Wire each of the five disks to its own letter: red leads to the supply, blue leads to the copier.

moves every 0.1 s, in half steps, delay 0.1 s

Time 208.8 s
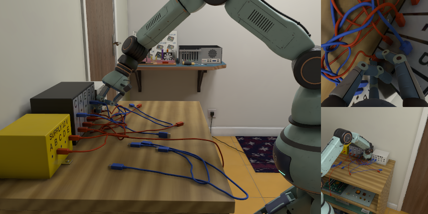C516 R443579515450583475414448501019t500528600i514503645m491502642e541480504

R508492497497498447500
R515496501500500460500
R519498501
R517498500
hold
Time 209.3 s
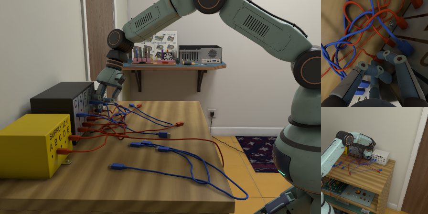C516 R445579514473593474404472500020t500528600i514507645m490505643e537486504

hold
hold
hold
R497500501502496507500
R497502503502492511500
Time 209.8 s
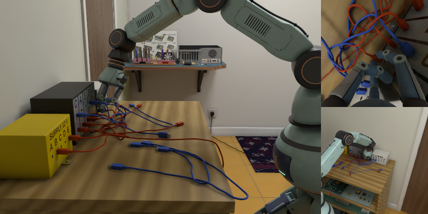C516 R446578514473593474404472500019t500528600i514505645m491503642e538485504

R495502502502494507500
R493502502
R494500500500500504500
R494500500500500506500
R494500500501500509500
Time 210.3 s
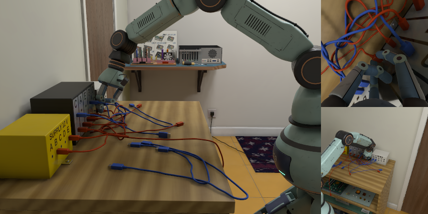C516 R445579515468591474406466496019t500528600i514504645m491502642e538485504

R493502502500500511500
R496500500499500508500
hold
hold
hold
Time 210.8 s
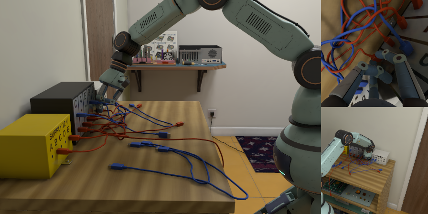C516 R444579515463589473408460496019t500528600i515502644m491501641e539483504

R492502499500500511500
R487502499502500522500
R487500499502500524500
R487500499502500522500
R489502500501500515500
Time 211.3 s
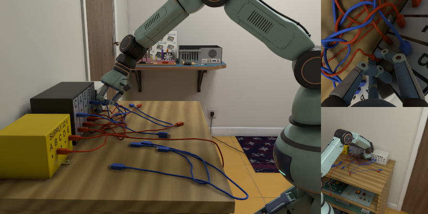C516 R442579515451583474415448495019t500528600i515500644m491498641e541481504

hold
R498500499
R503502499
R506502500
R511502500
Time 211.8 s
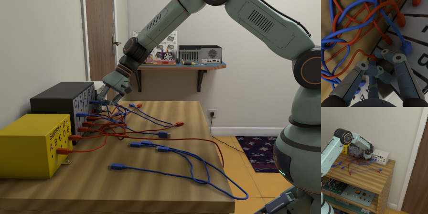C516 R442579515447581474417444495019t500528600i514501644m491499641e541480504

hold
R504500500
hold
hold
R503496497497500473500
R508492497498500450500
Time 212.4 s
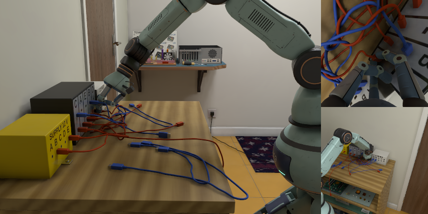C516 R443579515447581474417444496019t500528600i514504645m490502642e542479504

R513496501500500460500
R519498501
R519498501500500496500
hold
hold
